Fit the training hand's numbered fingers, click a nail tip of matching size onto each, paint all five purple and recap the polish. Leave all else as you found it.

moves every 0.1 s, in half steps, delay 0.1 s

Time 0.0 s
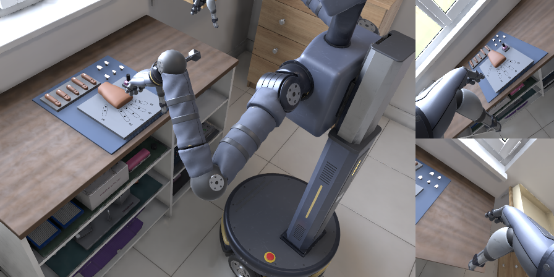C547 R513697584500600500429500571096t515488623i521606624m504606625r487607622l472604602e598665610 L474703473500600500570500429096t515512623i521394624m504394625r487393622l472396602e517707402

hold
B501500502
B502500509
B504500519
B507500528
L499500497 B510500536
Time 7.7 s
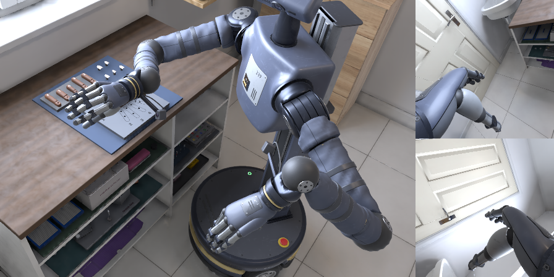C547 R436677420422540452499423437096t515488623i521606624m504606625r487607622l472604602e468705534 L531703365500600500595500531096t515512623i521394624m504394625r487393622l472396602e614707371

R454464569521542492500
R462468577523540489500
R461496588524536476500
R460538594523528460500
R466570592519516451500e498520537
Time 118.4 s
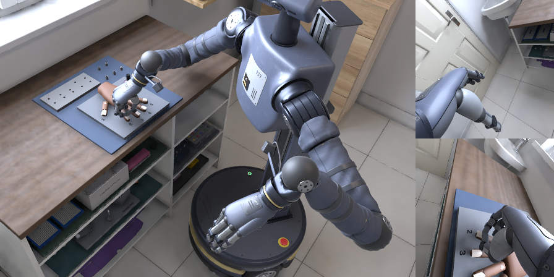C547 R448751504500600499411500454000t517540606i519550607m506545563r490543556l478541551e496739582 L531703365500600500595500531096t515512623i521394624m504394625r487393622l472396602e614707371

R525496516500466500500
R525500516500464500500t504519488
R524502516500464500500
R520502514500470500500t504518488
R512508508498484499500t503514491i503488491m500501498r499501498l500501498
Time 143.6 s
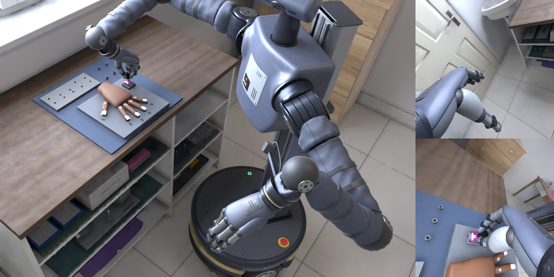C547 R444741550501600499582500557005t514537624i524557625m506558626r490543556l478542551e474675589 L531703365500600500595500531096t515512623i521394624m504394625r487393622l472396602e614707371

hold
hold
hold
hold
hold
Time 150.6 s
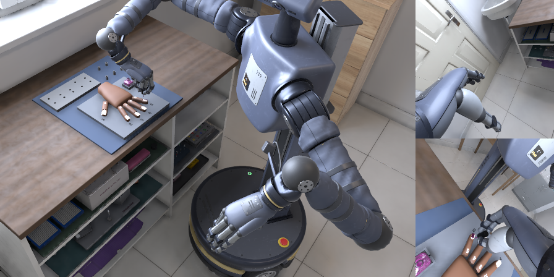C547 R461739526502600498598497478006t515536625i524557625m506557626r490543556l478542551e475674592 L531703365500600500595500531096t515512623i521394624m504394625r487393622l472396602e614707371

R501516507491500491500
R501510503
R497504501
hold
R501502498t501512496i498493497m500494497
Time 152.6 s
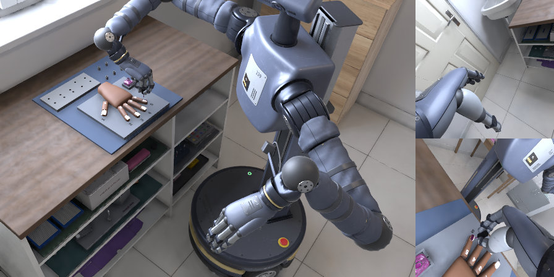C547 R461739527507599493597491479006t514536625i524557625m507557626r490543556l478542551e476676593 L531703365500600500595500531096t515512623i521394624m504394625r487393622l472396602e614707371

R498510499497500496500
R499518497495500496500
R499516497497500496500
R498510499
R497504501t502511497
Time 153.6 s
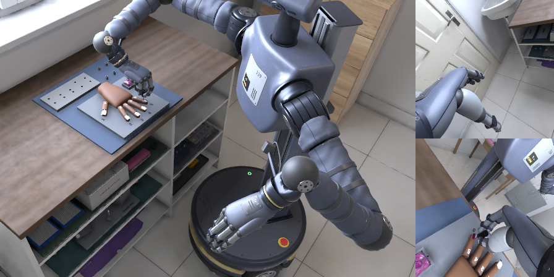C547 R461742526510599491597489479006t515536625i524557625m507557626r490543556l478542551e475678593 L531703365500600500595500531096t515512623i521394624m504394625r487393622l472396602e614707371

R514502498
R514504498
R512502499t502510497m500495498
R507498499500502500500t501510497
R498484504498510499500
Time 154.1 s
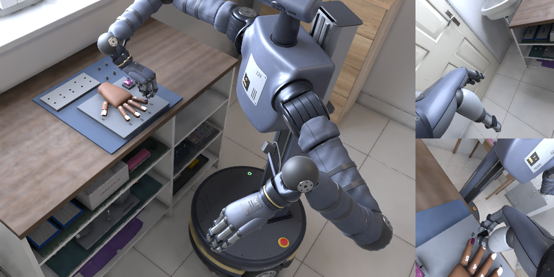C547 R465743526510599491597489479006t516536625i524557625m506556625r490543556l478542551e476678594 L531703365500600500595500531096t515512623i521394624m504394625r487393622l472396602e614707371

R490470511498518499500
R473460534500530500500
R457458555500538500500e538482547
R444472573500544500500
R437492578500544500500
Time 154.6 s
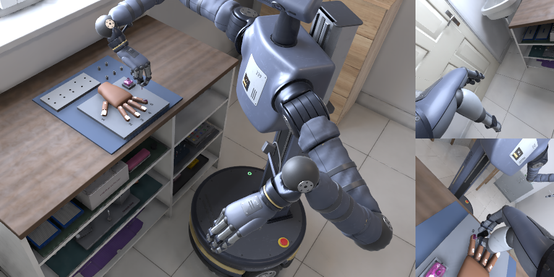C547 R457734534507599488588488455006t515536625i524557625m506557626r490543556l478542551e482676602 L531703365500600500595500531096t515512623i521394624m504394625r487393622l472396602e614707371

R435504578501538498500
R443508570501532498500t500512496m500494498
R465510541502522501500t500514495i499492497m500494497
R490508513502512501500m500493497
Rt500512496i499493497m500494497
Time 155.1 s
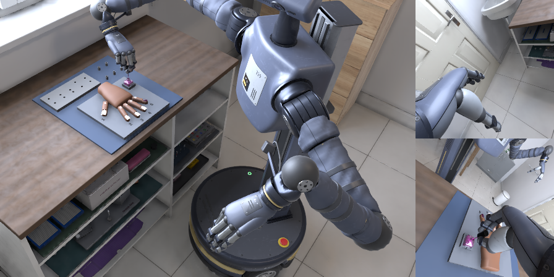C547 R444735551504599487571488431005t515536625i524557625m506556626r490543556l478542551e488678609 L531703365500600500595500531096t515512623i521394624m504394625r487393622l472396602e614707371

Rt500510497i498495498m499495498
R500500500
hold
R500502500
R500508500497500501500
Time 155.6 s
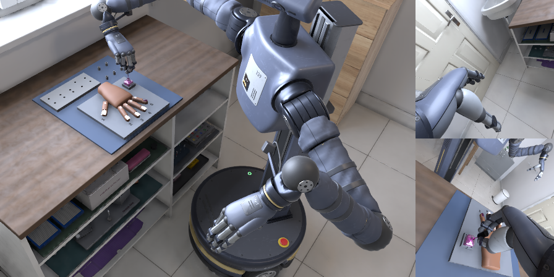C547 R444735551504599487570488430006t515536625i523557625m506556626r490543556l478542551e489678609 L531703365500600500595500531096t515512623i521394624m504394625r487393622l472396602e614707371

R500516500496500500500
R499522502e495498496
R500524500e494498495
R501522498
R500522500
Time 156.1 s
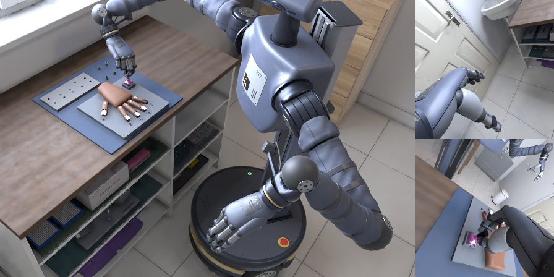C547 R444740551504599485570487430006t515536625i523557625m506556626r490543556l478542551e488678608 L531703365500600500595500531096t515512623i521394624m504394625r487393622l472396602e614707371

R500514500
hold
hold
R502496501
R500490500
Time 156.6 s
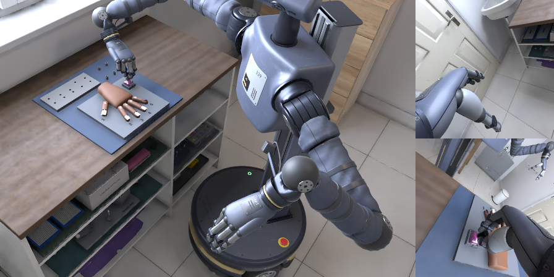C547 R444743550504599485570487430006t515536625i523557625m506556626r490543556l478542551e488679608 L531703365500600500595500531096t515512623i521394624m504394625r487393622l472396602e614707371

R500482500
R500476500
R500476500
R500476500
R501478498500498500500
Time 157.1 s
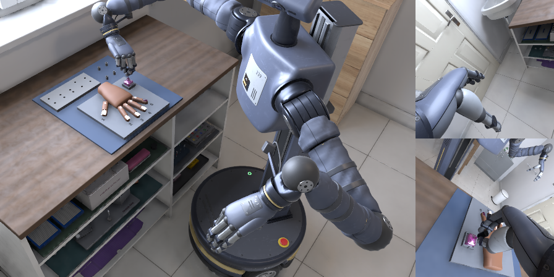C547 R444738550504599485570487430006t515536625i523557625m506556626r490543556l478542551e489678609 L531703365500600500595500531096t515512623i521394624m504394625r487393622l472396602e614707371

R507484486500494500500
R515488467500490500500
R530492441500486500500
R541494418500482500500e473488472
R545498404498478499500
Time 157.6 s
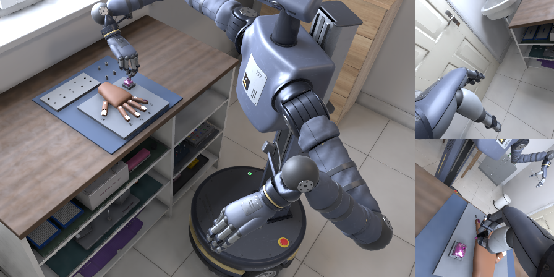C547 R449734541505599486576487437006t514536625i523557625m506556626r490543556l478542551e487677607 L531703365500600500595500531096t515512623i521394624m504394625r487393622l472396602e614707371

R545500404498478499500
R544512412500480500500
R538520423500484500500e468500456
R524524454498490499500
R507520486498494499500t500512496i499494498
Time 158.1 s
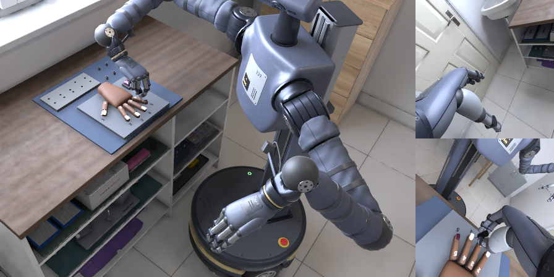C547 R460737517508599487586487452006t514536625i523557625m506556626r490543556l478542551e477676596 L531703365500600500595500531096t515512623i521394624m504394625r487393622l472396602e614707371

R501512503t500510497i499495499
R499504502
hold
hold
hold
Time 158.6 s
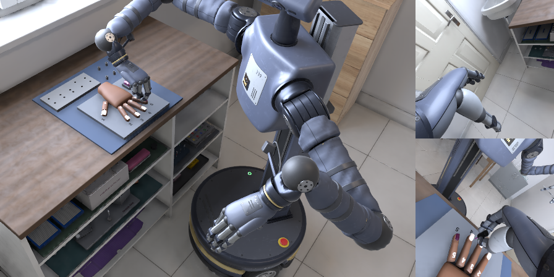C547 R460739517508599486587486453006t514536625i523557625m506557626r490543556l478542551e476677594 L531703365500600500595500531096t515512623i521394624m504394625r487393622l472396602e614707371

hold
hold
R503510504504500497500
R504518506505500494500
R503516504504500495500
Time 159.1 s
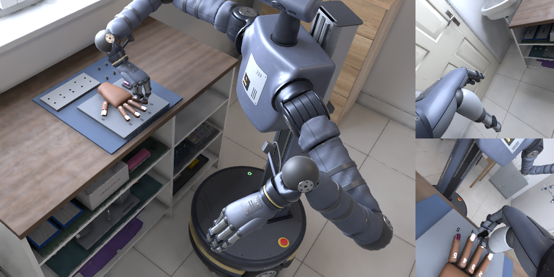C547 R461740517510599488587486453006t514536625i523557625m506557626r490543556l478542551e476677594 L531703365500600500595500531096t515512623i521394624m504394625r487393622l472396602e614707371

R499510502
hold
R499502502
R502500501
R505500498
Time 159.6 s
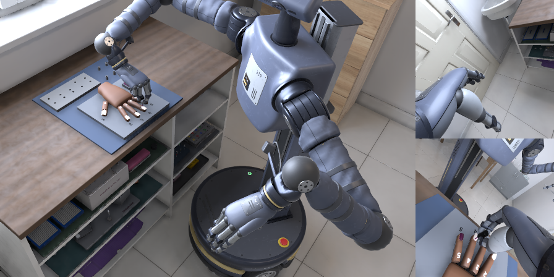C547 R461742518511599489587485453006t514536625i523557625m506557626r490543556l478542551e475678593 L531703365500600500595500531096t515512623i521394624m504394625r487393622l472396602e614707371

R510500494
R513500491
R514500489
R514502489
R512502493
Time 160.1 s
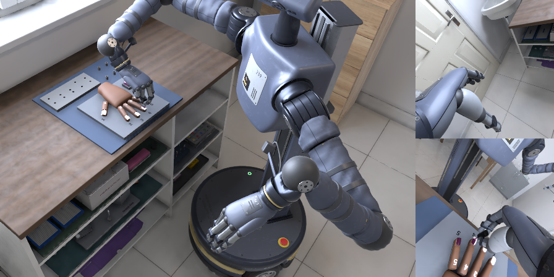C547 R464742516511599489587485453006t514536625i523557625m506557626r490543556l478542551e475679593 L531703365500600500595500531096t515512623i521394624m504394625r487393622l472396602e614707371

R506500496
R495492502
R487484505t501511497i499494498e499488497
R480484510
R477488511
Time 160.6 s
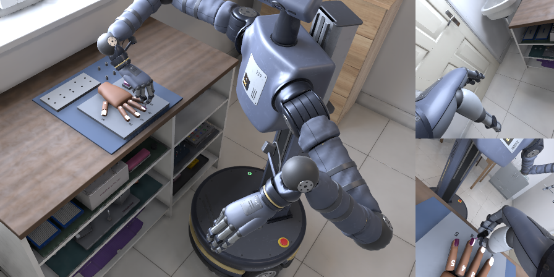C547 R463740516511599489587485453006t514536625i524557625m506557626r490543556l478542551e475678593 L531703365500600500595500531096t515512623i521394624m504394625r487393622l472396602e614707371

R486494507
R495498502
hold
hold
R500510500
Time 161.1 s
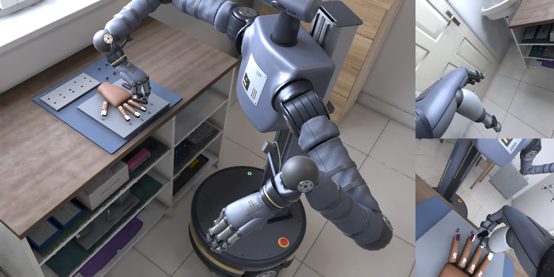C547 R460739517511599489587485453006t514536625i524557625m506557626r490543556l478542551e475677592 L531703365500600500595500531096t515512623i521394624m504394625r487393622l472396602e614707371

R502518501499500497500
R500516500
R498510499
R497504501
hold
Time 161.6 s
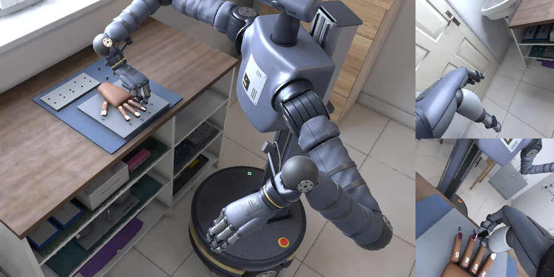C547 R460742517512599489587484453005t514536625i524557625m506557626r490543556l478542551e475679592 L531703365500600500595500531096t515512623i521394624m504394625r487393622l472396602e614707371

R502500501
R506500496
R510500494
R513500491
R516500490
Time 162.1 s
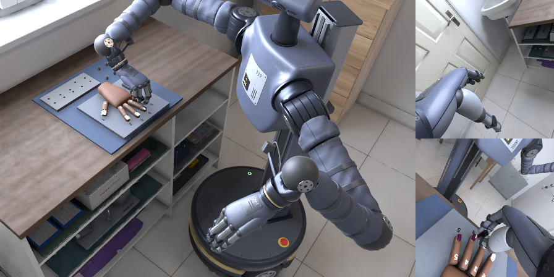C547 R461742516512599489587484453005t514536625i524557625m506557626r490543556l478542551e475679592 L531703365500600500595500531096t515512623i521394624m504394625r487393622l472396602e614707371

R515502492t502510497
R510502494
R506498496
R504486502500502500500
R495472511500506500500e509482513
